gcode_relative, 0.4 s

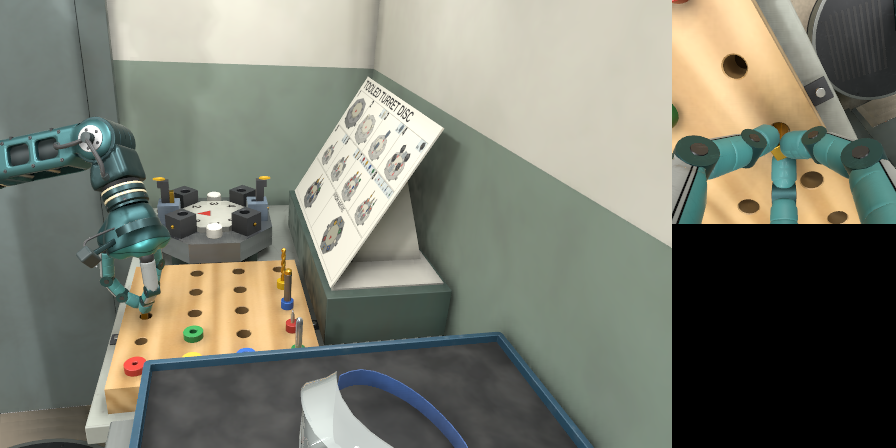R 367 -77 922, 0 0 -100, -67 75 0, 5, tips 0 -13 153, 5 3 149, -12 7 153. Base. Camera 636 -767 1387, 3 91 -42, 100 0 6

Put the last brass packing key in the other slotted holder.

G91 G1 X0.1 Y0.1 Z16.7 A0.0 B0.0 C0.0 S0.0
M100 (thumb) 0.0 -0.2 0.6
M100 (index) 0.1 0.0 0.6
M100 (middle) -0.4 -0.1 0.2
